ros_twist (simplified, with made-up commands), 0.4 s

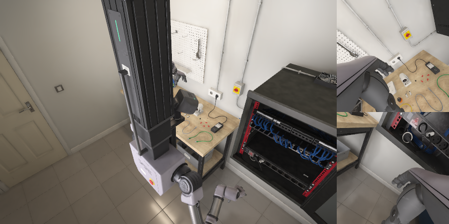R 370 -350 83, 0 0 -100, 100 0 0, 96, tips 15 -12 123, 26 105 124, 5 106 125, -16 106 122, -40 102 103. L 592 425 576, 0 0 -100, -100 0 0, 96, tips 15 12 123, 26 -105 124, 5 -106 125, -16 -106 122, -40 -102 103. Base. Camera -349 -560 1419, 48 59 -65, 75 -66 -5

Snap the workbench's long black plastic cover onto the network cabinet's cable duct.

right_twist: {linear: {x: 0.000, y: 0.000, z: 0.000}, angular: {x: 0.00, y: 0.00, z: 0.00}}
right_gripper: {position: 0.096}
right_thumb: {thumb_x: 0.000, thumb_y: 0.000, thumb_z: 0.000}
right_index: {index_x: 0.000, index_y: 0.000, index_z: 0.000}
right_middle: {middle_x: 0.000, middle_y: 0.000, middle_z: 0.000}
right_ring: {ring_x: 0.000, ring_y: 0.000, ring_z: 0.000}
right_little: {little_x: 0.000, little_y: 0.000, little_z: 0.000}
left_twist: {linear: {x: 0.000, y: 0.000, z: 0.000}, angular: {x: 0.00, y: 0.00, z: 0.00}}
left_gripper: {position: 0.096}
left_thumb: {thumb_x: 0.000, thumb_y: 0.000, thumb_z: 0.000}
left_index: {index_x: 0.000, index_y: 0.000, index_z: 0.000}
left_middle: {middle_x: 0.000, middle_y: 0.000, middle_z: 0.000}
left_ring: {ring_x: 0.000, ring_y: 0.000, ring_z: 0.000}
left_little: {little_x: 0.000, little_y: 0.000, little_z: 0.000}
cmd_vel: {linear: {x: 0.019, y: 0.231}, angular: {z: 0.000}}
